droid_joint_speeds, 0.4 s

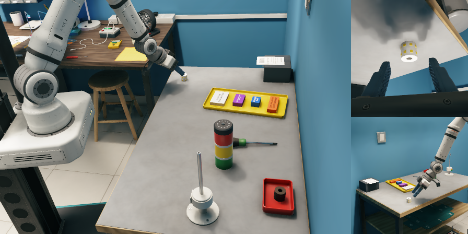R joints -39 35 122 -1 -17 0, 515 367 63, 50 41 -77, -63 78 0, 56. Torso joints 485. Camera 527 -986 748, -3 82 -57, 100 -3 -9

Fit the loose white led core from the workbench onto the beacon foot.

[0.00, 0.28, -0.25, -0.01, -0.03, 0.00, 0.49, 0.000]
